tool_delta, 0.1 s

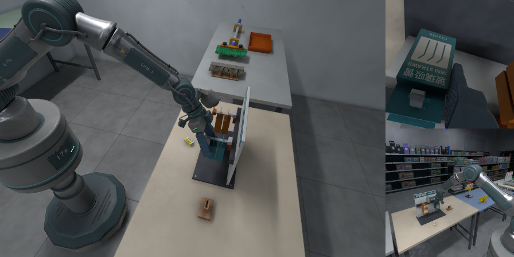R 105 603 502, 50 86 -11, 24 -1 97, 76. Base. Camera 761, 3 73 68, 100 -4 0

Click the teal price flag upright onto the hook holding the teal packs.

R511505492 B500500500
